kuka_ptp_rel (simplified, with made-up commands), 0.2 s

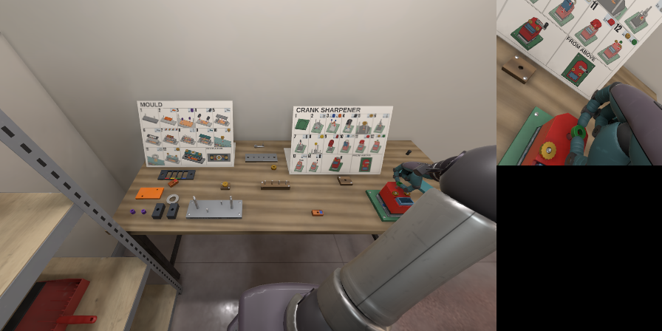R joints 55 32 -1 83 41 50 -78, 455 -402 885, 0 1 -100, 100 -1 0, 5, tips 18 32 106, 19 60 108, 6 44 64, -10 43 57, -22 41 52. Torso joints 528. Base. Head 0 45. Camera 23 152 1417, 71 0 -71, 0 -100 0

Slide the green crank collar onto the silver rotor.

PTP_REL {A1 0.12, A2 0.25, A3 0.15, A4 0.25, A5 0.19, A6 -0.41, A7 -0.40}
GRIP(0.0)
